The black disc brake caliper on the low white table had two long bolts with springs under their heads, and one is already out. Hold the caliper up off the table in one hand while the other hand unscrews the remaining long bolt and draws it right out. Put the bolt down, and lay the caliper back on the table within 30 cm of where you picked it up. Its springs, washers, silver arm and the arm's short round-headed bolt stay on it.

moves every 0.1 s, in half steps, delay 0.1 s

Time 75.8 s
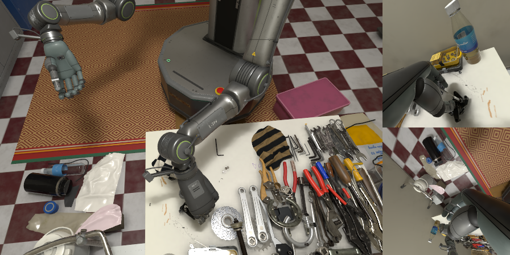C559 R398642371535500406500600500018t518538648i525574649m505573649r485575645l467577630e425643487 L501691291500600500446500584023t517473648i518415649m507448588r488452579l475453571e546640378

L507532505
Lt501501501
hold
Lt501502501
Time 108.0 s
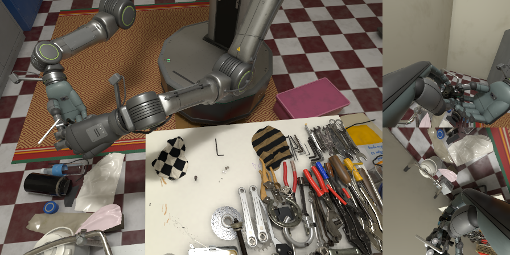C559 R410645333540489409504599490001t519545647i524565649m505563649r485561645l467562630e431633458 L420640330439571535568525569030t520469648i528419650m508424649r488449566l474450560e532637381

Lt499508500i499493499m500488500r500501502l500501502
R502500500 Lt498509500i499489499m499483500r500503507l501502506
Li500494500m499483501r500502505l501504506
Rt501537481 Lm499488500r500503505l501502506
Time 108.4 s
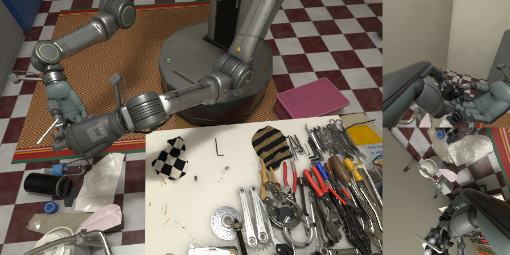C559 R410645333540489409504599490001t519545647i524565649m505563649r485560644l467562630e431633458 L420640330439571535568525569050t519478648i528409649m507410648r488451571l474452564e533637381

Li500501500m500499500r500502504l500500504
L506494497i500501500m501505500l500499504
L515484492r500500502l501500502
Rt500537482 L526472485m500504500r500499502l501500502
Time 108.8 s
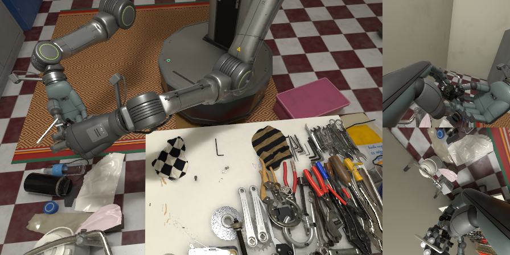C559 R410645333540489409504599490001t519545647i524565649m505563649r485560644l467562630e431633458 L420640330439571535568525569054t518479648i528409649m508407648r488454576l474453570e533637381

L537460481
L546446476r500499502
L552432471
L557414467
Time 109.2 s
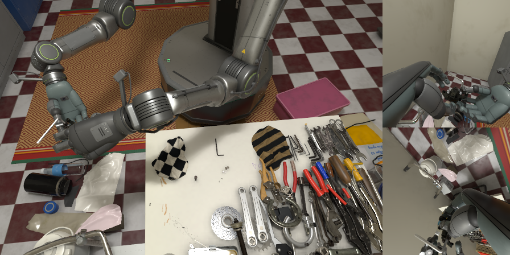C559 R410645333540489409504599490001t519545647i524565649m505563649r485560644l467562630e431633458 L427632326438571534567525569052t518479648i528409649m507410648r488452578l475453571e538636375

Rt499536482 L559398467
L552406475
L534436484
hold
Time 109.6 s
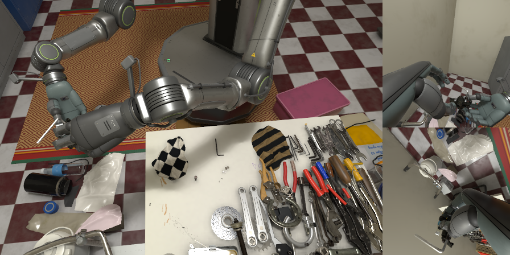C559 R410645333540489409504599490001t519545647i524565649m505563649r485560644l467562630e431633458 L435617322438571534567525570052t518479648i528409649m507410648r488452579l475453571e544631366

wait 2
Rt498536482
hold
Lt505497501i500495500m500499501
Lt534480498i502476499m500487502r500501506l500501501
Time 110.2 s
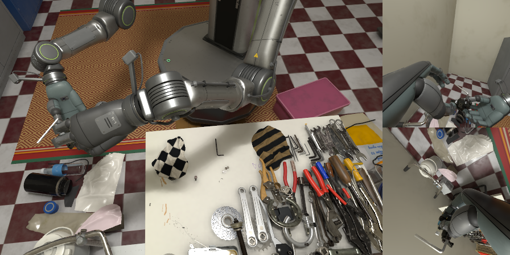C559 R410645333540489409504599490001t519545647i524565649m505563649r485560644l467562630e431633458 L435616322439571535568525569052t518479648i528409649m507410649r488452579l475453571e544631364

Lt558455483i503451490m500460503r498489541l499500517
Lt555433462i503437474m499426485r493439563l491475547
Lt521425449i501453473m498428471r491386533l478424542
Rt497536482 Lt488440456i500474479r494398497l479409511
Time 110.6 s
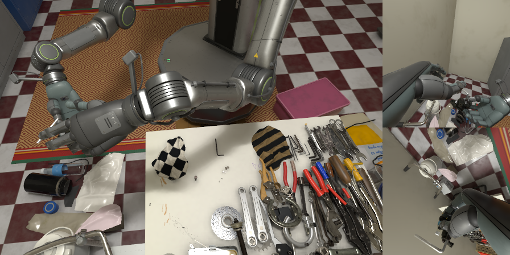C559 R410645333540489409504599490001t519545647i524565649m505563649r485560644l467562630e431633458 L435616322438571535568525569058t586422621i531347632m507346644r484415640l471441610e544631364

Lt485471478i500488488l486433482
Lt492493497i501496496m499498498l498478487
Lt496505508i502507507m500531521r501508506l499495496
Lt491514517i502523520m500596521r503564520l503526516
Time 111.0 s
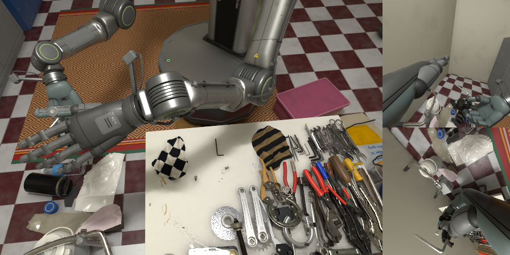C559 R410645333540489409504599490001t518545647i524565649m505563649r485560644l467562630e431633458 L435616322438571535568525569037t573380591i532331617m505321626r480336624l452359607e544631364

Lt480519519i502530522m501624472r507612488l514576510
Lt469519515i502522515m501588429r507599439l521592470
Lt472511506r504546429l515560442
Rt496536482 Lt481506499l509516453
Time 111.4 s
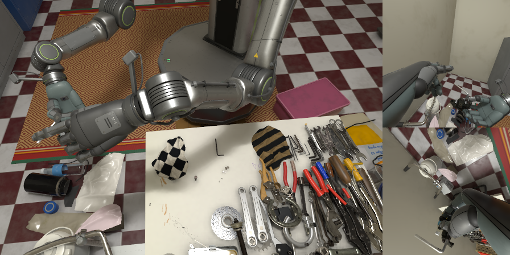C559 R410645333540489409504599490001t518545647i524565649m505563649r485560644l467562630e431633458 L435616322439571535568525569000t553401615i535361641m506453590r488456593l469452597e544631364

Lt494508494i499507503m500499493
Lt502508498l501499495
L498500500494504497500t501504500
R502498500501502504500 L492500503485512490500
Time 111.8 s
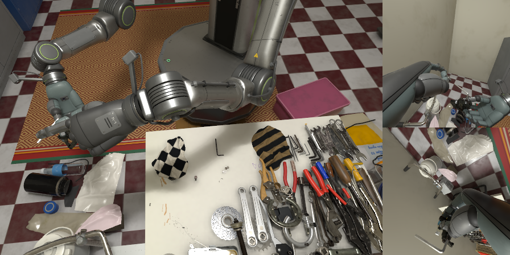C559 R410645333540489409504599490001t518545647i524565649m505563649r485560644l467562630e431633458 L435616322439571535568525569000t539405612i534368644m506452576r488455570l474455566e544631364

R502496500503502508500 L485500506478520483500t500501500
R502496500505502511500 L481500510473526478500
R502496498505502511500 L479500509469528478500
R504496499505502511500 L478500511469528478500
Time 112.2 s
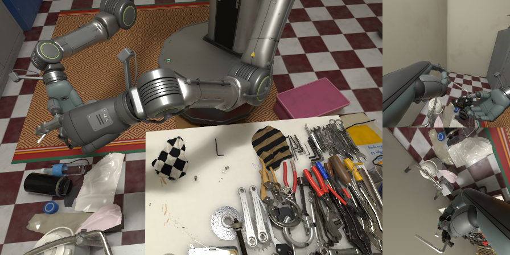C559 R410645333540491409501600491001t518545647i524565649m505563649r485560644l467562630e432634458 L434616322447578532575526561000t539407612i534369644m506452576r488455570l474455565e540628363

R504496499502502512500 L478500511469528476500
R504496501502502512500 L478500511469528476500
R504498501502502512500t495536482 L478500511469528476500
R504498501505502511500 L478500513469528476500
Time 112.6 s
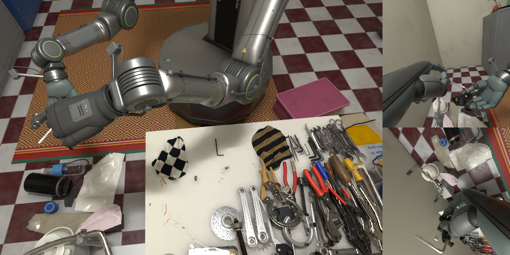C559 R410645333539496408493600493001t518545647i524565649m505563649r485560644l467562630e434634457 L430617324464590524587524542000t539407612i534369644m506452576r488455570l474455565e529622361

R502496500503502508500 L478502513469528476500
R502496500 L480502513467528475500
L480502513469526478500
L480504512469526478500
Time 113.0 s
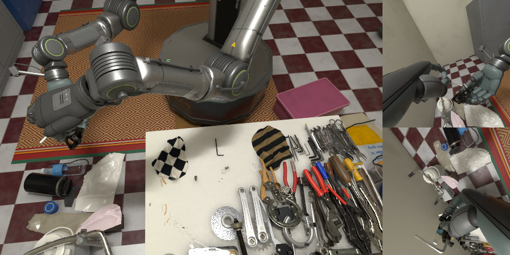C559 R410645333538499408489599495001t517545647i524565649m504563649r485560645l467562630e435634457 L427618325477596514595518527000t539407612i534369644m506452576r488455570l474455565e522618361

L483510510474522482500
L489520507480518485500
L493528505487512490500
L498536502
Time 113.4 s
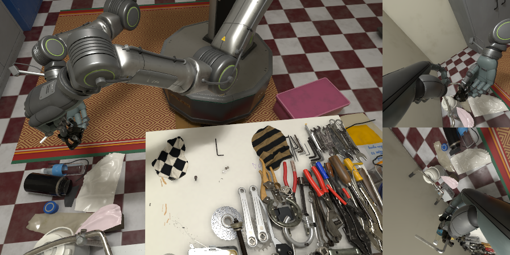C559 R410645333538499408489599495001t517545647i524565649m504563649r485560645l467562630e435634457 L425620326490599501599510511000t539407612i534369644m506452576r488455570l474455565e514615364

L500540500
L502542500
L502540500
L502540500
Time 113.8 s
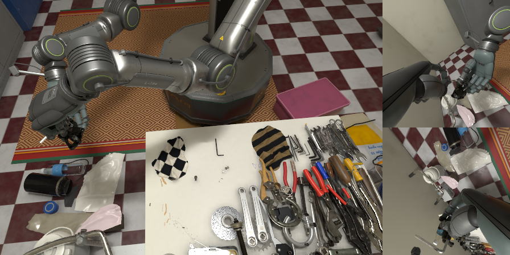C559 R410645333538499408489599495001t517545647i524565649m504563649r485560645l467562630e435634457 L425625326491600499599509509000t539407612i534369644m506452576r488455570l474455565e515617366

Rt494535482r502493497 L502534498
hold
hold
L502504500
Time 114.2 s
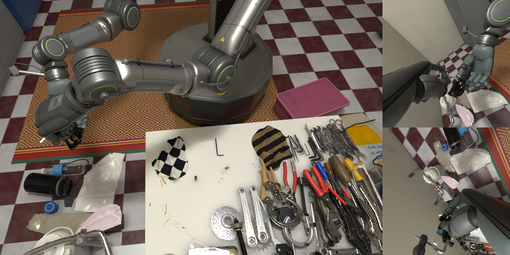C559 R410645333538499408489599495001t517545647i524565649m504563649r485561645l467562630e435634457 L425630326491600499599509509000t539407612i534369644m506452576r488455570l474455565e515619367

hold
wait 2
L511498495
L517496492500498500500
L522498487
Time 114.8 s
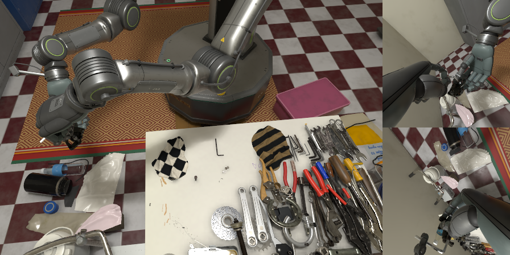C559 R410645333538499408489599495001t517545647i524565649m504563649r485561645l467562630e435634457 L425631326491600499599509509000t539407612i534369644m506452576r488455570l474455565e516620367

L520500485
L520502485
L520502487
L522504487
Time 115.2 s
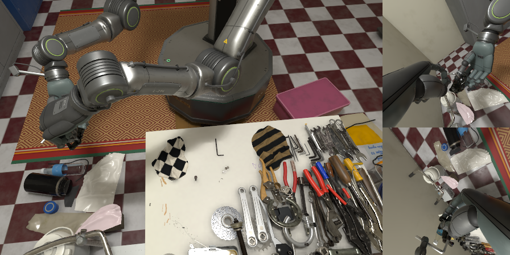C559 R410645333538499408489599495001t516545647i524565649m504563649r485561645l467562630e435634457 L428630324491600499599509510000t539407612i534369644m506452576r488455570l474455565e518620366

L524504487
L526504489i500502501
Rt498537482i500479490r501492496 L523504491i499502501
L519504494i499503501
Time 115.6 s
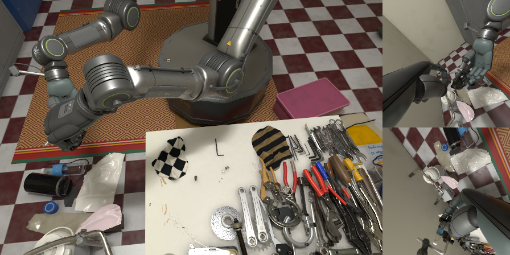C559 R410645333538500408489599495002t514543647i524563648m504563649r485562645l467562630e435634456 L431631322491600499599509510000t539407612i535367643m506452576r488455570l474455565e521620364

Li498504502
Rt500537482i501478489
hold
Ri500480490
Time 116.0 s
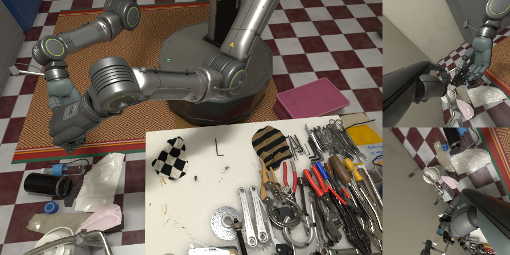C559 R410645333538500408489599495002t514543647i525563648m504563649r485562645l467562630e435634457 L433631321491600499599509510000t539407612i534370645m506452576r488455570l474455565e523621364

Ri498484493m501490495
Rt501538482i497486494 L504500497i500499499
L518502488
L535504480i501499499
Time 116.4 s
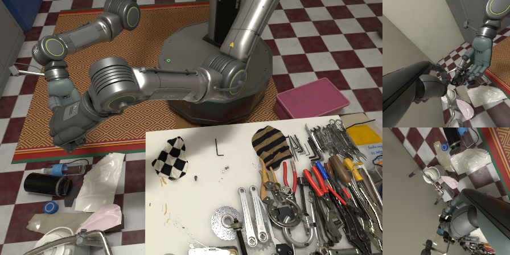C559 R410645333538500408489599495002t514543647i527563649m505563649r485562645l467562630e435634457 L433631321491600499599509510000t539407612i534370645m506452576r488455570l474455565e523621364

Rt502537482i497483492 L550506487
L557506499
L559506514
L555504526
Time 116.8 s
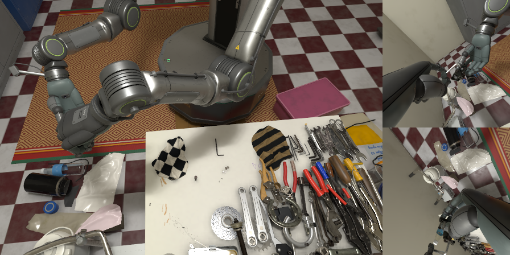C559 R410645333538500408489599495002t514543647i526563649m505563649r485562645l467562630e435634457 L439632319491600499599509510000t539407612i535369644m506452576r488455570l474455565e528622362

L552504537
Rt503537483i498482492r502490495 L545504544i500500501
L538504551
L529504556i499501501
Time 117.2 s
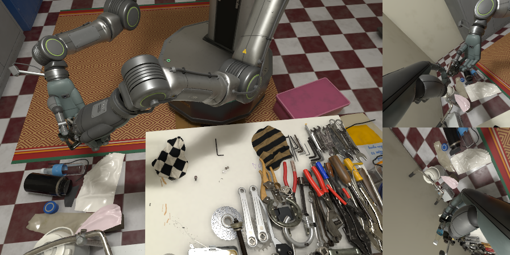C559 R410645333538499408489599495002t514544647i526563649m505563649r485562645l467562630e435634457 L448632325491600498599509510000t539407612i535368644m506452576r488455570l474455565e535629366

L518504559i499500500
L508502562
Rt504537483r502491496 L496502562
L484500558i501500500
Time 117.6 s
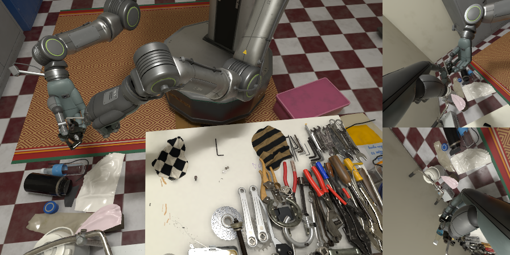C559 R410645333538499408489599495002t515544647i526564649m505563649r485562645l467562630e435634457 L451632334491600498599509510000t539407612i533368644m506452576r488455570l474455565e535633373

L473502553
L464500546
Ri497480491m501489494r501492496 L457498537i501500499
L452496528
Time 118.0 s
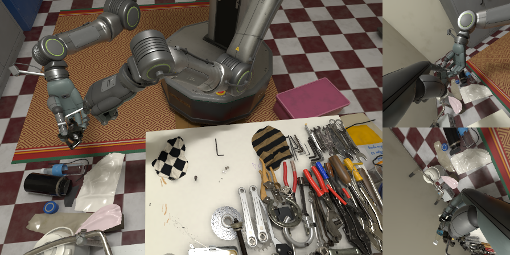C559 R410645333538499408489599495002t516544647i526564649m505563649r486561645l467562630e435634457 L447632341491600499599509510000t539407612i534368645m506452576r488455570l474455565e530635379

Rt504536483i500477489 L449496517i501501500
Ri504472486r500495497 L448496509i500501500
L450494497
Rt502535483i501475487r501496498 L453494492
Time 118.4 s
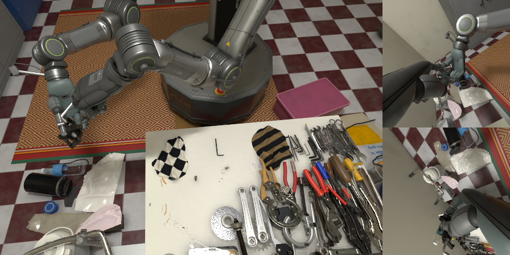C559 R410645333538499408489599495001t517545647i522565649m505563649r486559643l467562630e435634457 L439632345492600499599508510000t539407612i535370644m506452576r488455570l474455565e522633383

Ri500476489 L458496484500500502500i499500500
Ri499477489 L462496481
L474498484i500499500
Li500498500
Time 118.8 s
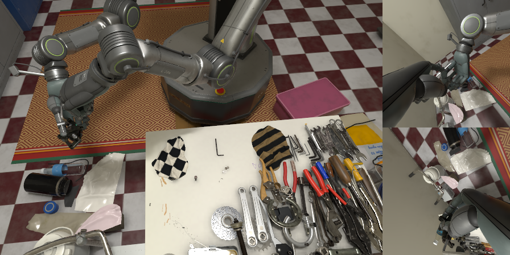C559 R410645333538499408489599495001t517545647i524565649m505563649r486560644l467562630e435634456 L431631343492600499599508510000t539407612i534371645m506452576r488455570l474455565e516629381

Li500499500
Li500498499
hold
Li500497499
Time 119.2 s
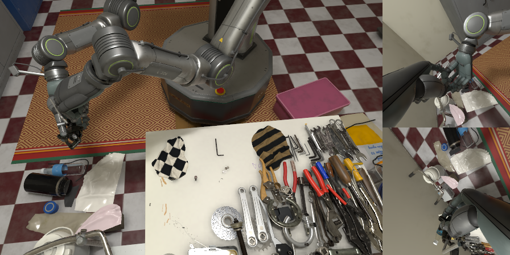C559 R410645333538499408489599495001t518545647i525565649m505563649r486560644l467562630e435634456 L430631342491600499599509510000t539407612i534371645m506452576r488455570l474455565e516629380

L500500498
L488498486
L475498473i500498500
Rr500496498 L467498459
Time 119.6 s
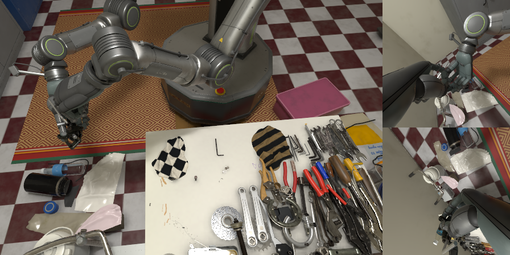C559 R410645333538500408489599495001t518545647i525565649m505563649r486560644l467562630e435634456 L429631341491600499599509510000t539407612i534370644m506452576r488455570l474455565e515627379

L468498449i500498499
L476500440i500497499
L487500434i500498499
L506502428
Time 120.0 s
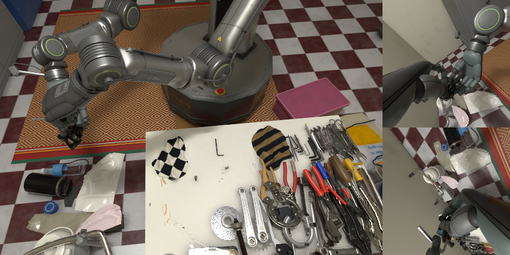C559 R410645333538500408489599495001t517545647i525565649m505563649r485560644l467562630e435634456 L424631334492600499599508510000t539407612i534367644m506452576r488455570l474455565e514623374

L521502430i500502500
L543502435i500501500
L558502445i500502501
L571502463i499502501
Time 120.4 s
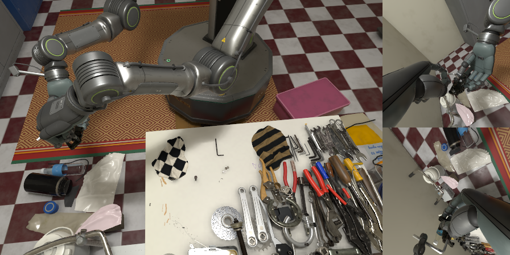C559 R410645333538500408489599495001t517545647i525565649m505563649r485561644l467562630e435634456 L426631323491600499599509510000t539407612i535367644m506452576r488455570l474455565e517619366

L579504480
L583506499
L580506517
L574506534i500501500
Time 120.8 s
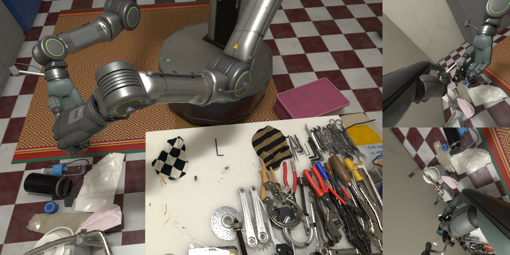C559 R410645333538500408489599495001t517545647i525565649m505563649r485561644l467562630e435634457 L438631319491600499599509510000t539407612i534369644m506452576r488455570l474455565e527622362

L566506549
L552506561
L539506572
L520504579i500501501
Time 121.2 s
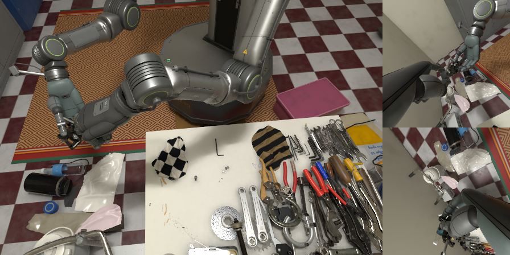C559 R410645333538499408489599495001t517545647i525565649m505563649r485561644l467562630e435634457 L448632325490600498599510510000t539407612i534369644m506452576r488455570l474455565e535628366

L501502583
L480500576
L461500567i501500500
L446498553
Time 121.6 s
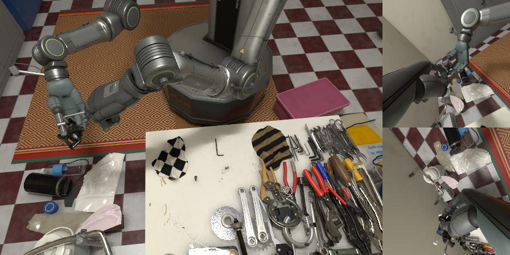C559 R410645333538499408489599495001t517545647i525565649m505563649r485561644l467562630e435634457 L449632339491600499599509510000t539407612i534370645m506452576r488455570l474455565e531635377

L436496538
L435494520
L435494505i500499499
L439492490i500498499
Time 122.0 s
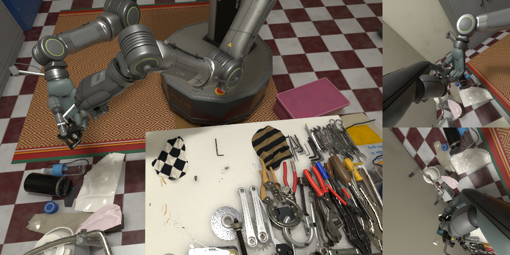C559 R410645333538499408489599495001t517545647i525565649m505563649r485561644l467562630e435634457 L439632344491600499599509510000t539407612i535371645m506452576r488455570l474455565e521633382

L442494480
L450494469
L455496462
Rr501497499 L460496454
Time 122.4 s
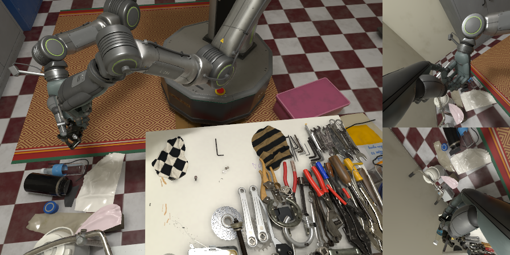C559 R410645333538499408489599495001t517545647i525565649m505563649r485561644l467562630e435634456 L431631342492600499599508510000t539407612i535370645m506452576r488455570l474455565e517629380

L464498449
L473500442
L485502433i499499499
L504502428
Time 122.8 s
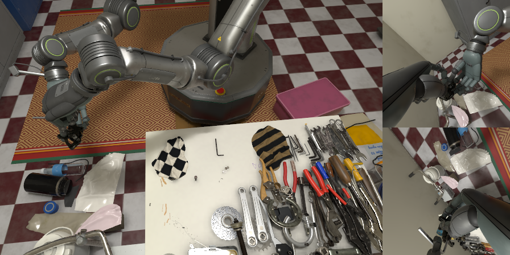C559 R410645333538500408489599495001t517545647i525565649m505563649r486561644l467562630e435634456 L424630333492600499599508510000t539407612i535369644m506452576r488455570l474455565e514622372

L520502428
L541502435
L556502445i500501501
L570502461
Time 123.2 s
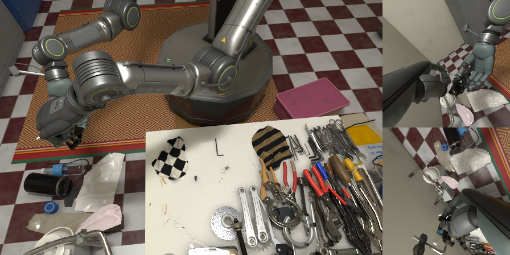C559 R410645333538500408489599495001t517545647i525565649m505563649r486561644l467562630e435634457 L427631322491600499599509510000t539407612i534368643m506452576r488455570l474455565e519619364

L578504476
L581506497
L581506515
L576506534
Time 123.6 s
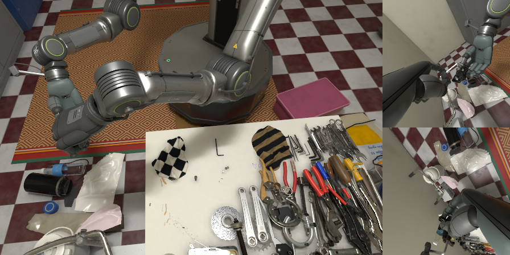C559 R410645333538500408489599495001t517545647i525565649m505563649r486562644l467562630e435634457 L437631319491600499599509510000t539407612i534369644m506452576r488455570l474455565e527621362

L568506549
L554506562i500501501
L539504572
L522504580
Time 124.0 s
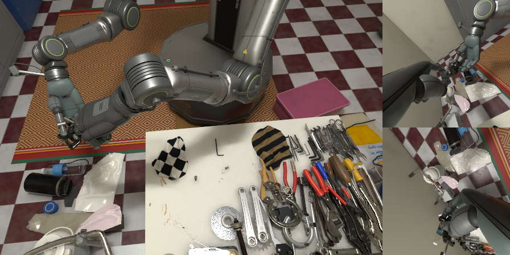C559 R410645333538499408489599495001t517545647i525565649m505563649r486562645l467562630e435634457 L449632326490600498599510510000t539407612i534369645m506452576r488455570l474455565e536630367

L508502580i500500499
Rt503535483r500495497 L500502559i500499499
Li500500499
hold
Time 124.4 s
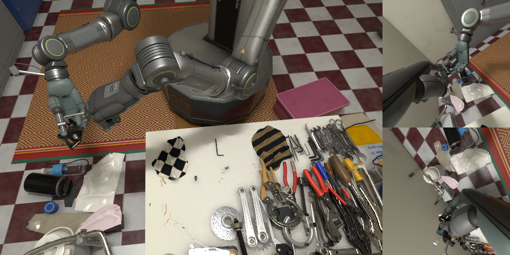C559 R410645333538499408489599495001t517545647i525565649m505563649r486562644l467562630e435634457 L450632337490600499599510510000t539407612i534369644m506452576r488455570l474455565e534634374

Li500501500
Li500501501
hold
L497500504i500500501
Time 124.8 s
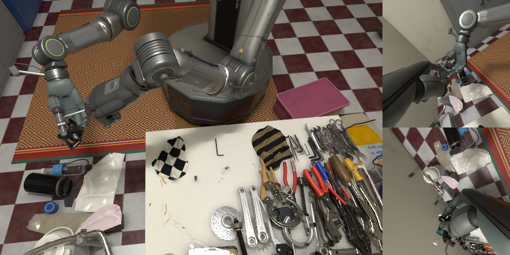C559 R410645333538499408489599495001t517545647i525565649m505563649r485562644l467562630e435634457 L450632338491600499599509510000t539407612i534370645m506452576r488455570l474455565e533634375

L483500518i500499500
L467500536
Rm500488493r501496499 L450498540i501499499
L439496536
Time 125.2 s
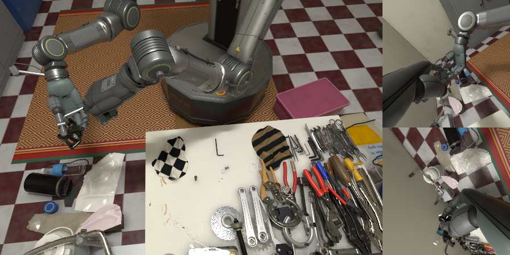C559 R410645333538499408489599495001t517545647i525565649m505563649r485562644l467562630e435634457 L446632342491600499599509510000t539407612i534370645m506452576r488455570l474455565e529635379

Rt503535484m501489494 L435494522
Rm502491495 L434494507
L439494492
Rm501489494 L442494480
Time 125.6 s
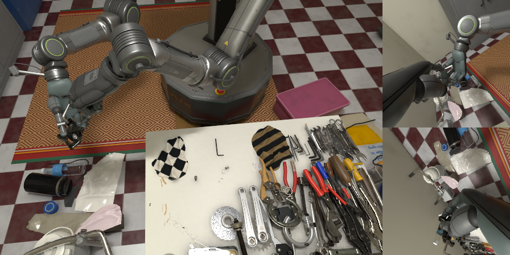C559 R410645333538499408489599495001t518545647i525565649m505563649r485561644l467562630e435634457 L437631344491600499599509510000t539407612i535370644m506452576r488455570l474455565e521633382

L450494469
L454496464i500498499
L459496456
L462498451
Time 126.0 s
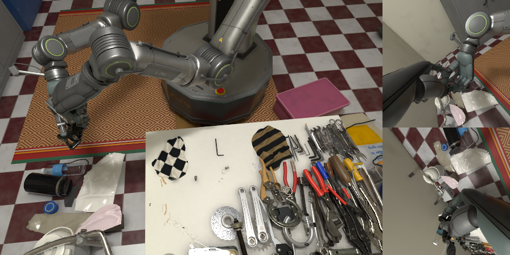C559 R410645333538500408489599495001t518545647i525565649m505563649r485561644l467562630e435634456 L428630339492600499599508510000t539407612i535369644m506452576r488455570l474455565e515626378

L471500444i499499500
L482502435
L501502430
L515500429
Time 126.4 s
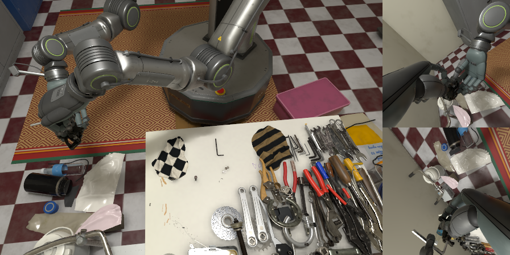C559 R410645333538500408489599495001t518545647i525565649m505563649r485561644l467562630e435634456 L424630331492600499599508510000t539407612i534368644m506452576r488455570l474455565e514622372

L535502434
L552502442i500501501
L566502456
L576504472
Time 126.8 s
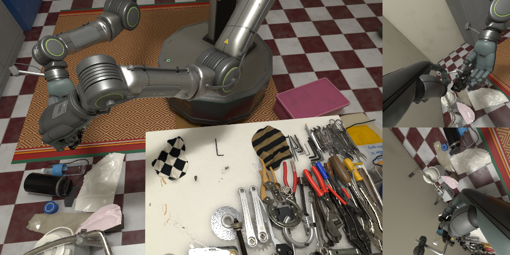C559 R410645333538500408489599495001t518545647i525565649m505563649r485562644l467562630e435634457 L430630320491600499599509510000t539407612i534368644m506452576r488455570l474455565e521619363

L582504493i499500500
L581506511i499501500
L577506528
L569506543i500501500
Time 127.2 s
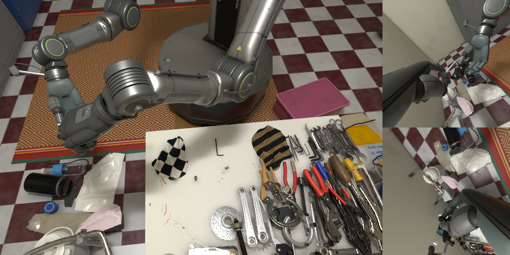C559 R410645333538499408489599495001t517545647i525565649m505563649r485562644l467562630e435634457 L441631320491600499599510510000t539407612i533369644m506452576r488455570l474455565e528622362

L557506558i501501500
L545504569
L526504576
L510504580
